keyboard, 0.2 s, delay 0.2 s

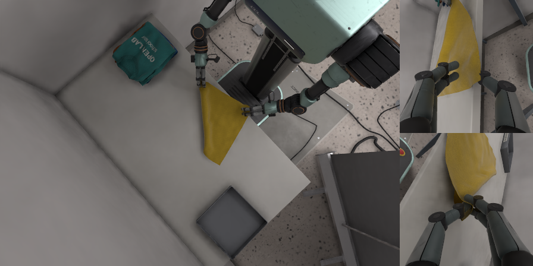R 14 1271 362, 3 60 -80, -15 -79 -60, 0, tips 0 0 143, 12 4 148, -12 4 146. L 221 1301 245, -89 46 -3, 41 82 40, 24, tips 0 19 146, 12 -21 147, -12 -21 147. Base. Camera 1322, 0 99 10, 100 0 0

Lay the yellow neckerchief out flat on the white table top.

L> d2 f2 w1 x16 thumb 0 -3 0 index 0 3 0 middle 0 3 0
